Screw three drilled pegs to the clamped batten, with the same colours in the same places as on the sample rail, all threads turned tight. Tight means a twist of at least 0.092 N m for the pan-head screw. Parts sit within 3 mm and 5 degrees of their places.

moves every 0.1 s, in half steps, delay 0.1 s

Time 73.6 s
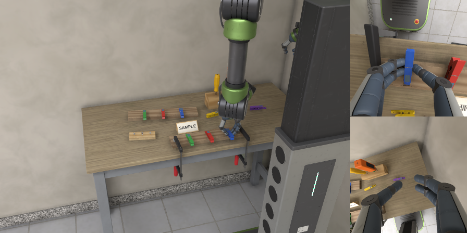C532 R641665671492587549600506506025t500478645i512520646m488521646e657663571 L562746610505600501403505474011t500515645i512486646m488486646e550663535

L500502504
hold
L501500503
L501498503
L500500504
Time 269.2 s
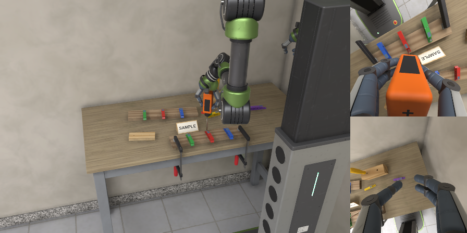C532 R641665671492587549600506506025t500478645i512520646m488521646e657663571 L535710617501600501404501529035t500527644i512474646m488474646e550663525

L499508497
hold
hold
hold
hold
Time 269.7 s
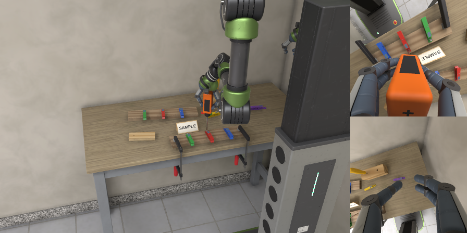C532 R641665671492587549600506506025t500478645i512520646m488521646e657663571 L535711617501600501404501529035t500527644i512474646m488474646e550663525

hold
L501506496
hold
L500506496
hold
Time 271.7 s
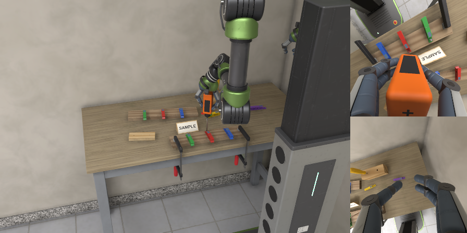C532 R641665671492587549600506506025t500478645i512520646m488521646e657663571 L535711617501600501404501529035t500527644i512474646m488474646e550663525

hold
L500506496
Lt500476492m500521493
L500508496
hold
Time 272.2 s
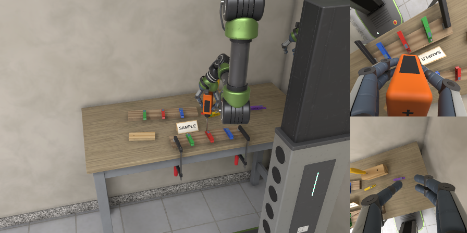C532 R641665671492587549600506506025t500478645i512520646m488521646e657663571 L535712617501600501404501529035t500527644i512474646m488474646e550663525

hold
hold
L499508497
hold
hold
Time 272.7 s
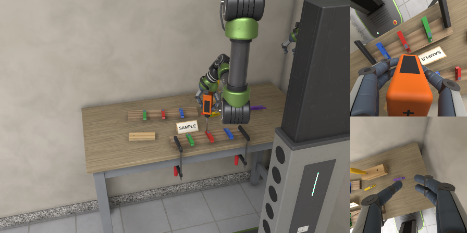C532 R641665671492587549600506506025t500478645i512520646m488521646e657663571 L535712617501600501404500529035t500527644i512474646m488474646e550663525

L500508496
hold
L500508496
hold
L500508496
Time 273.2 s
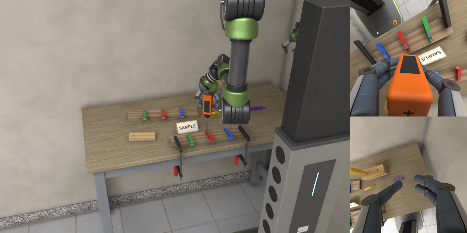C532 R641665671492587549600506506025t500478645i512520646m488521646e657663571 L535712617501600501404501529035t500527644i512474646m488474646e550663525

hold
L500510496
hold
hold
hold
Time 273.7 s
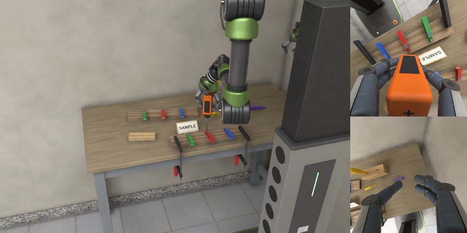C532 R641665671492587549600506506025t500478645i512520646m488521646e657663571 L535713617501600501404501529035t500527644i512474646m488474646e550663525

hold
hold
hold
hold
hold
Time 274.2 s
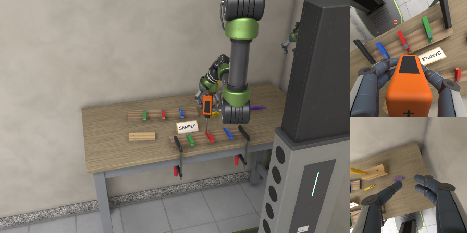C532 R641665671492587549600506506025t500478645i512520646m488521646e657663571 L535713617501600501404500527035t500527644i512473646m488475646e550663525

hold
hold
hold
hold
hold
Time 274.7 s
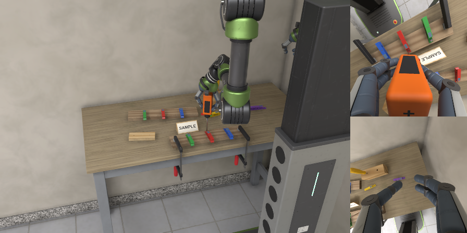C532 R641665671492587549600506506025t500478645i512520646m488521646e657663571 L535713617501600501404500528035t500527644i512473646m488475646e550663525

L501506496
L501502496
L500500496499502502500
L500496496499500502500
L500480496
L498464495
L481448493
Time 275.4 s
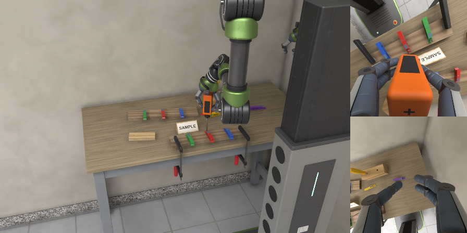C532 R640665671492587549600506506025t500478645i512520646m488521646e657663571 L535712617500600500404500527036t500527645i512474646m488475646e550663525

L459432489
L431440479502504501500
L405466473502504501500t500475490i500520493m500521493
L396490474
L401510478502502501500
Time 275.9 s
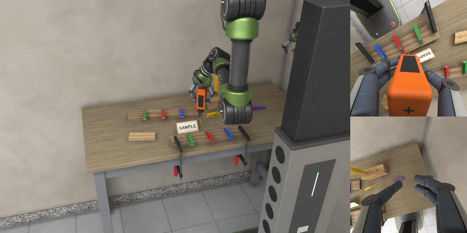C532 R641665671492587549600506506025t500478645i512520646m488521646e657663571 L525703614500600501404500529035t500527645i512474646m488474646e551663524

L432524483
L462530488
L488520493
L498510495
hold
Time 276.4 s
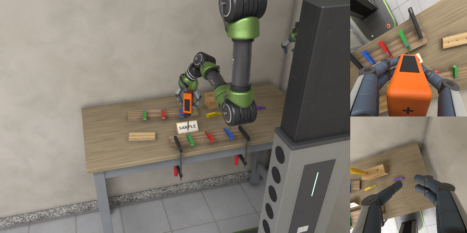C532 R640665671492587549600506506025t500478645i512520646m488521646e657663571 L511707611500600502404500529035t500527645i512474646m488474646e554662523

hold
hold
hold
hold
hold
hold
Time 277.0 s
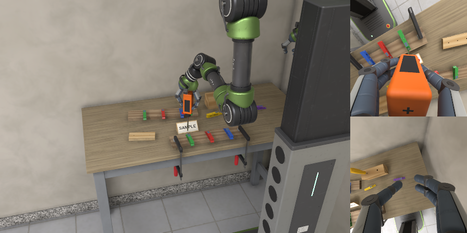C532 R640665671492587549600506506025t500478645i512520646m488521646e657663571 L511707611500600502404499529035t500527645i512474646m488474646e554662523

L498498495
L496498492498500499500
L496500492
L498504493
L500506496
L501508498
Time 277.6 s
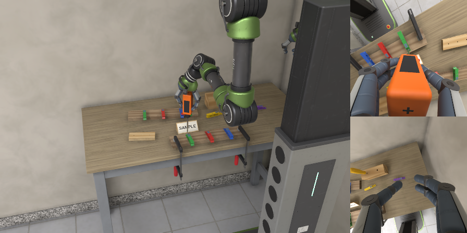C532 R640665671492587549600506506025t500478645i512520646m488521646e657663571 L510708610500600501404500529035t500527645i512474646m488474646e554662523

L501508498
L501510498
L501510498
L501510498
L499512497
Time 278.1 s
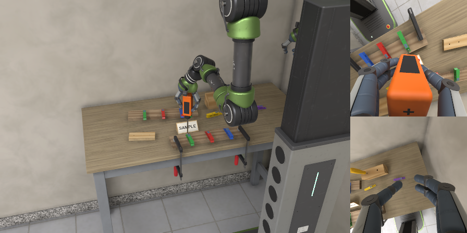C532 R641665671492587549600506506025t500478645i512520646m488521646e657663571 L510710610500600501404500529035t500527645i512474646m488474646e554662523

hold
hold
hold
L500510496
hold
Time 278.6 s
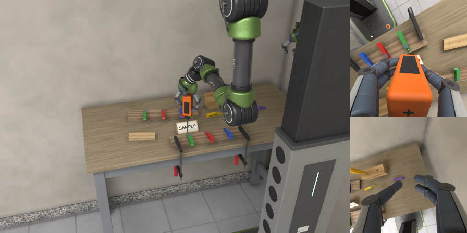C532 R641665671492587549600506506025t500478645i512520646m488521646e657663571 L510710611500600501404500529035t500526644i512473646m488474646e554662523

L501510496
hold
hold
hold
L500508496
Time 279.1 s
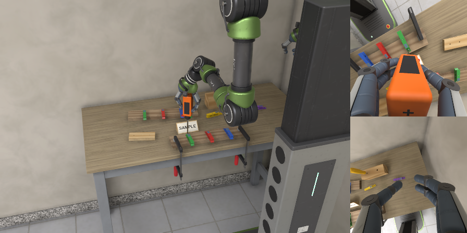C532 R641665671492587549600506506025t500478645i512520646m488521646e657663571 L511710611500600501404500529035t500526644i512473646m488474646e554662523

L500508496
L500508496
hold
hold
L500508496
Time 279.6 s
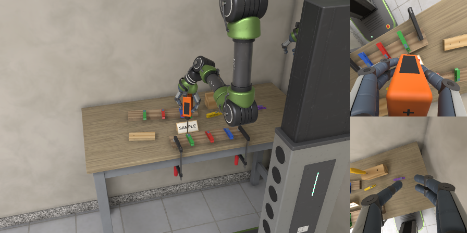C532 R641665671492587549600506506025t500478645i512520646m488521646e657663571 L510711610500600501404500529035t500526644i512473646m488474646e554662523

hold
hold
hold
hold
hold
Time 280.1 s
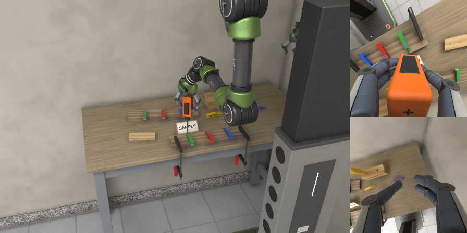C532 R641665671492587549600506506025t500478645i512520646m488521646e657663571 L510711610500600501404500529035t500526644i512473646m488474646e554662523

hold
hold
hold
hold
hold
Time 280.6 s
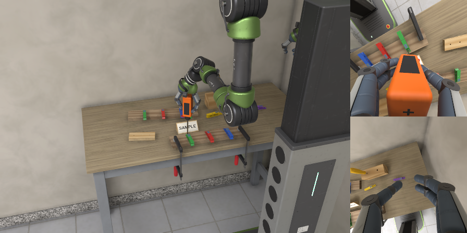C532 R641665671492587549600506506025t500478645i512520646m488521646e657663571 L510711610500600501404500529035t500526644i512473646m488474646e554662523

hold
hold
hold
L501506498
hold
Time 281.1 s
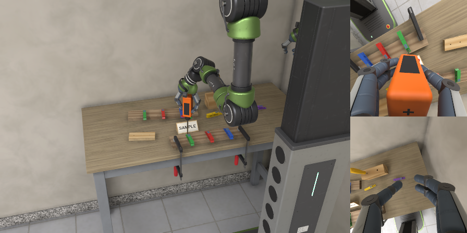C532 R641665671492587549600506506025t500478645i512520646m488521646e657663571 L510711610500600501404500529035t500526644i512473646m488474646e554662523

hold
L500506496
L500506496
hold
hold
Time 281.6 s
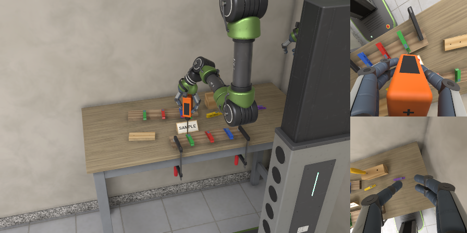C532 R641665671492587549600506506025t500478645i512520646m488521646e657663571 L510711610500600501404500529035t500526644i512473646m488474646e554662523

L500506496
hold
L501508496
hold
hold
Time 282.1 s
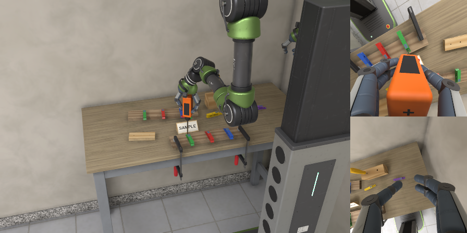C532 R641665671492587549600506506025t500478645i512520646m488521646e657663571 L510712610500600501404500529035t500526644i512473646m488474646e554662523

L500508496
hold
hold
hold
L500508496
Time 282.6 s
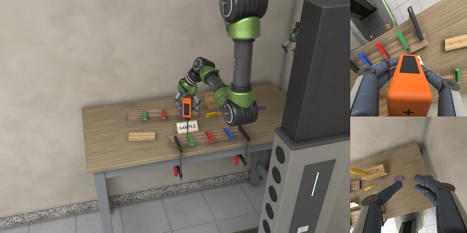C532 R641665671492587549600506506025t500478645i512520646m488521646e657663571 L510712610500600501404500529035t500526644i512473646m488474646e554662523

hold
hold
L501508496
hold
hold
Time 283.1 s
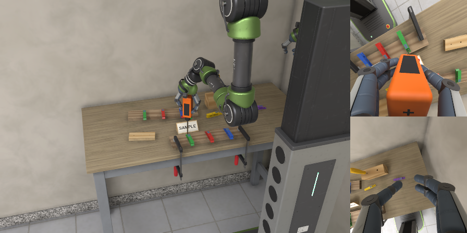C532 R641665671492587549600506506025t500478645i512520646m488521646e657663571 L510712610500600501404500529035t500526644i512473646m488474646e554662523

L500508496
hold
L500508496
hold
hold
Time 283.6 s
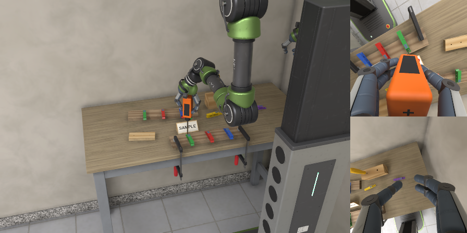C532 R641665671492587549600506506025t500478645i512520646m488521646e657663571 L510712610500600501404500529035t500526644i512473646m488474646e554662523

hold
hold
hold
hold
hold
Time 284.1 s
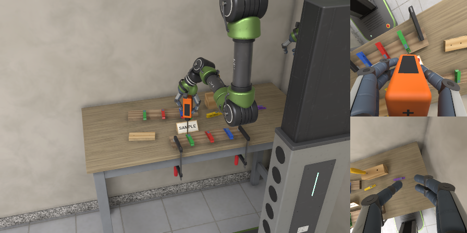C532 R641665671492587549600506506025t500478645i512520646m488521646e657663571 L510712610500600501404500528035t500526644i512473646m488474646e554662523

hold
hold
hold
hold
hold
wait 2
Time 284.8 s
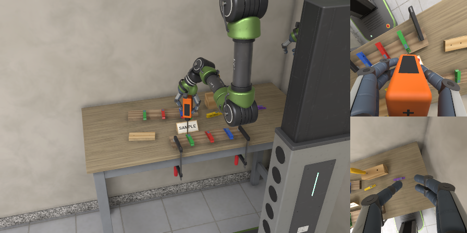C532 R641665671492587549600506506025t500478645i512520646m488521646e657663571 L510712610500600501404500528035t500526644i512473646m488474646e554662523

L501506498
L501502496
L500500496
L500496496499500502500
L500480496
L504460500500502500500
L521440512500508500500
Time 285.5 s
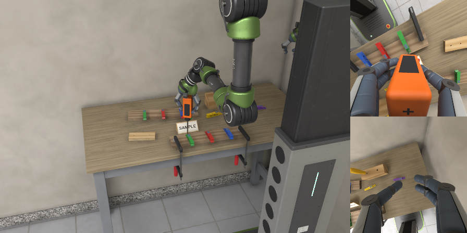C532 R640665671492587549600506506025t500478645i512520646m488521646e657663571 L510712610500600500404500527035t500526644i512473646m488474646e554663523

L543420527502516501500
L575420539500522500500
L595434548500524500500
L607442557500526500500
L609446562500528500500
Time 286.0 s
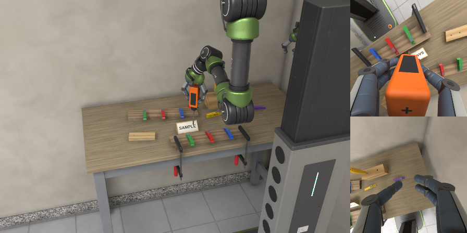C532 R641665671492587549600506506025t500478645i512520646m488521646e657663571 L520699616500600501407500537035t500527644i512473646m488474647e552663526

L610452566501532498500
L608454570501534498500
L604458575501536498500
L600458582501536498500
L594462591501538498500
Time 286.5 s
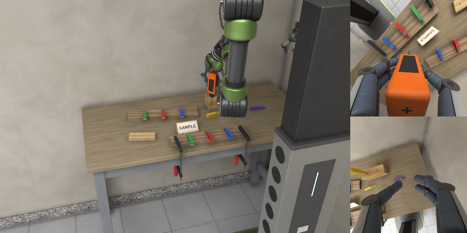C532 R640665671492587549600506506025t500478645i512520646m488521646e657663571 L543689631500600501418499557035t500527644i512473646m488474647e550663539

L587466599501538498500
L578470606501540498500
L567474612501540498500
L559478618503538499500
L548484623503536499500
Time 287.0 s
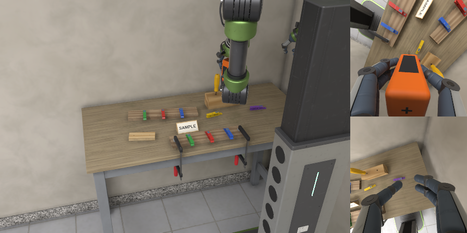C532 R641665671492587549600506506025t500478645i512520646m488521646e657663571 L561683652500600500437500578035t500527644i512473646m488474647e555660560

L541492626503534499500
L531500629503532499500
L525512629503530499500
L520524625503528499500
L516540611503526499500
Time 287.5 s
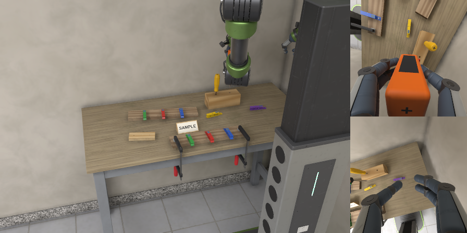C532 R641665671492587549600506506025t500478645i512520646m488521646e657663571 L570683679501600500459500591035t500527644i512473646m488474647e560651581

L515554591503522499500
L512556560503516499500
L508550531503510499500
L501532509
L498516499
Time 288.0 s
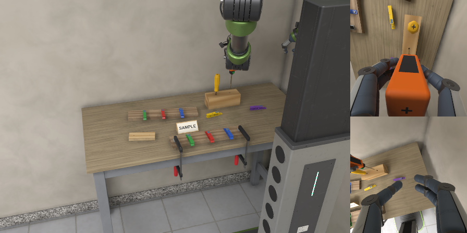C532 R641666671492587549600506506025t500478645i512520646m488521646e657663571 L574693697501600500473500596035t500527644i512473646m488474647e562641595

hold
L497498497502500501500
hold
hold
hold
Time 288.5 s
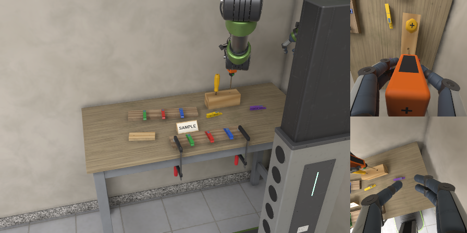C532 R641665671492587549600506506025t500478645i512520646m488521646e657663571 L573695698501600501473499596035t500526644i512473646m488474647e561641595

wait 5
L497496497
hold
hold
L498508495498500499500
L498518495496500499500
L497526497496500499500
L497528497496500499500
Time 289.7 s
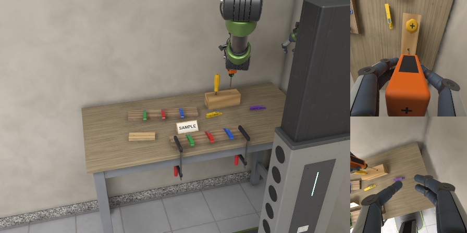C532 R641665671492587549600506506025t500478645i512520646m488521646e657663571 L573697698501600500473500596035t500526644i512473646m488474647e561641595

L497532497
L497536497
L499544497
L499552497
L499552497
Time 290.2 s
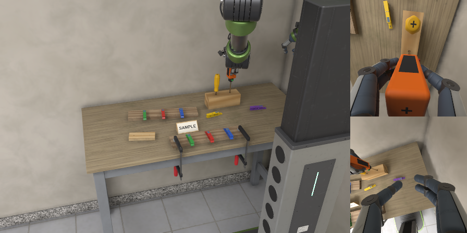C532 R641665671492587549600506506025t500478645i512520646m488521646e657663571 L573705698502600498473502596035t500526644i512473646m488474647e561640596

L500548496
L500538496
L500526496
L500514496
hold
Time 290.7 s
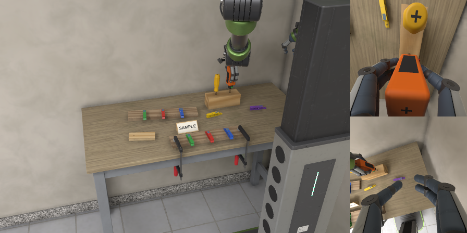C532 R641665671492587549600506506025t500478645i512520646m488521646e657663571 L573715698502600498473502596035t500526644i512473646m488474647e562638598

L499498497
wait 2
L499496497t500481494i500516496m500516495
Lt500494499i500505499m500506499
Lt500501500i500499500m500499500
Lt500502500i500498500m500498500
Lt500503500i500497500m500497500
Lt500503500i500496500m500496500
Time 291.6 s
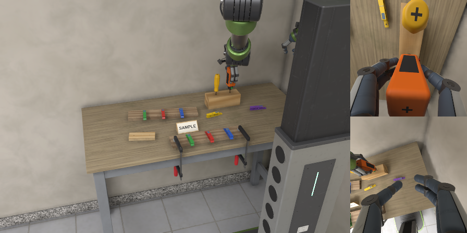C532 R641665671492587549600506506025t500478645i512520646m488521646e657663571 L573716698502600499473502596040t500529645i512471647m488472647e562638599

Lt500512500i500489500m500488500
Lt500510501
Lm500492500
Lt500503500
Li500499500
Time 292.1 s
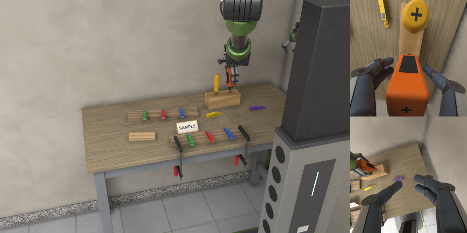C532 R641665671492587549600506506025t500478645i512520646m488521646e657663571 L573716698502600499473502596062t500540646i512460647m488461647e562638599

Lt500501500
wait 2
L498492495
L497462497
L499426497
L499392497
L503380493
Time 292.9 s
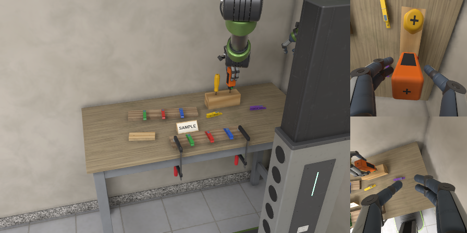C532 R641665671492587549600506506025t500478645i512520646m488521646e657663571 L573709698502600499473502596063t500541646i512460647m488460647e561639597

L517394477507500498500
L537420458513500499500
L562456431520500497500
L575480413527500497500
L562508397536500496500
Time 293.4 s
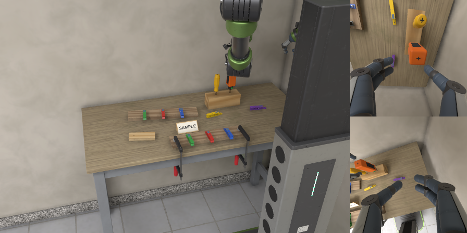C532 R641666671492587549600506506025t500478645i512520646m488521646e657663571 L580691691503600507473494596063t500541646i512460647m488460647e562646588

L532528392542500496500
L481550401543500495500
L441564418543500495500
L415580443538500495500
L411590463531500497500
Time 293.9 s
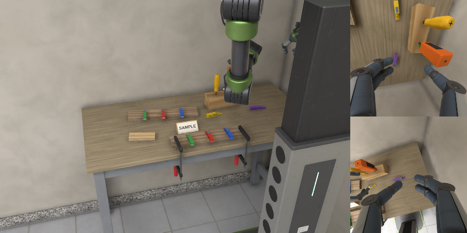C532 R641665671492587549600506506025t500478645i512520646m488521646e657663571 L580699672505593536472467590063t500541646i512460647m488460647e557660557

L432592481525500496500
L458584493518500498500
L481558499
L492530499506500500500
hold
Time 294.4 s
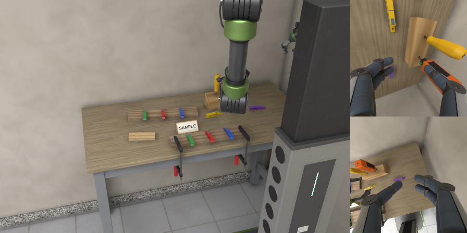C532 R641665671492587549600506506025t500478645i512520646m488521646e657663571 L569715670507587549472455585063t500541646i512460647m488460647e552663544

hold
L499498497500500500500
hold
hold
hold
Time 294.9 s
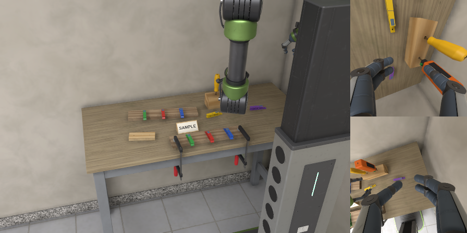C532 R641665671492587549600506506025t500478645i512520646m488521646e657663571 L569716670507587550472454584063t500541646i512460647m488460647e552663544

hold
hold
hold
hold
hold
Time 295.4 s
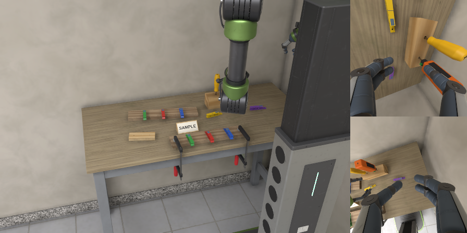C532 R641665671492587549600506506025t500478645i512520646m488521646e657663571 L569716670507587550472454584063t500541646i512460647m488460647e552663544

hold
